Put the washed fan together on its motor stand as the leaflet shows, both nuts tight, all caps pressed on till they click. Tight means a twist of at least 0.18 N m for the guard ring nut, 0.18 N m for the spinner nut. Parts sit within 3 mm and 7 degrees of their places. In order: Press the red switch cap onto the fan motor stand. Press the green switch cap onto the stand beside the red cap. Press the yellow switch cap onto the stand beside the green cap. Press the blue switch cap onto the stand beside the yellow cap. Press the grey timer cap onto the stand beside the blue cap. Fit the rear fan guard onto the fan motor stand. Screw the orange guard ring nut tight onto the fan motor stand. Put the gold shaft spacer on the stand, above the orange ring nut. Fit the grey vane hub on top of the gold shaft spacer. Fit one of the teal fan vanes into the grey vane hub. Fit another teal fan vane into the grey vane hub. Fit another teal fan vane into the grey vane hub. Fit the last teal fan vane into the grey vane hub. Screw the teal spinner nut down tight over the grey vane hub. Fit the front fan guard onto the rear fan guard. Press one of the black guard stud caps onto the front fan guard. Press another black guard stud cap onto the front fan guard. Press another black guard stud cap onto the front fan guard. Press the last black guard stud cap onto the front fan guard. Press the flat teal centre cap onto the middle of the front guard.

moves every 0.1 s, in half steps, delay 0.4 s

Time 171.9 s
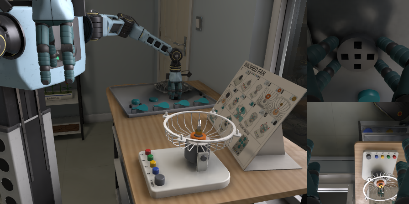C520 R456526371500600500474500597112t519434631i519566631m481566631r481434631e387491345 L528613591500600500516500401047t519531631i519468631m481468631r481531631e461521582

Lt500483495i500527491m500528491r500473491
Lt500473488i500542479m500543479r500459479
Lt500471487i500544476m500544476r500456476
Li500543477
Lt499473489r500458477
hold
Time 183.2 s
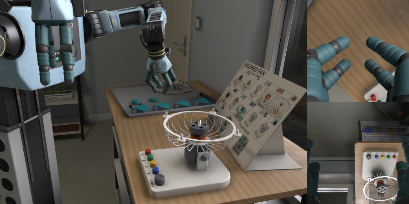C520 R456526371500600501474499597112t519434631i519566631m481566631r481434631e387491345 L507571489514595529591500458020t518518631i519482631m481482631r481518631e497506549

L440556597519368512500e434534580
L442556595517368514500
L444558595515368516500
L446558593510368517500
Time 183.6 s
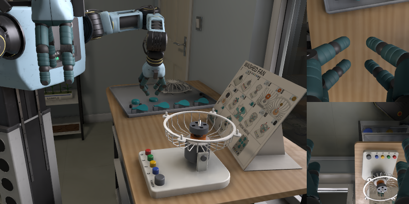C520 R456526371500600501474499597112t519434631i519566631m481566631r481434631e387491345 L497578505489591540597500526020t518518631i519482631m481482631r481518631e493512557

L447558591508370519500
L451558590504378519500
L456556582502388516500
L465552565501412512500
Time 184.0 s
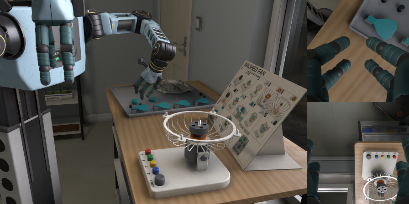C520 R456526371500600501474499597112t519434631i519566631m481566631r481434631e387491345 L488587519458586529557501582020t518518631i519482631m481482631r481518631e482517570

L475546546501438508500
L485532527502464504500
L493518513
hold
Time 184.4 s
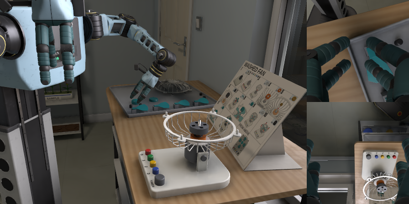C520 R456526371500600500474500597112t519434631i519566631m481566631r481434631e387491345 L480596532440580496495501600020t518518631i519482631m481482631r481518631e462521582

L498502502500498500500
hold
hold
L500518500
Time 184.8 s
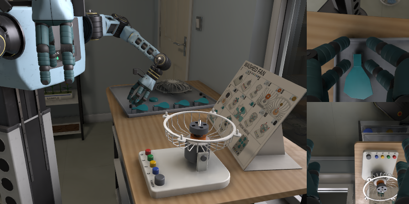C520 R456526371500600500474500597112t519434631i519566631m481566631r481434631e387491345 L477602537441578480468500595020t518518631i519482631m481482631r481518631e454522585

L500536498502500502500
L500536498
L498524500
hold
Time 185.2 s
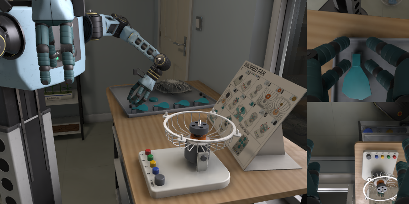C520 R456526371500600500474500597112t519434631i519566631m481566631r481434631e387491345 L477602537441578479467500594020t518518631i519482631m481482631r481518631e453522585

hold
hold
hold
hold
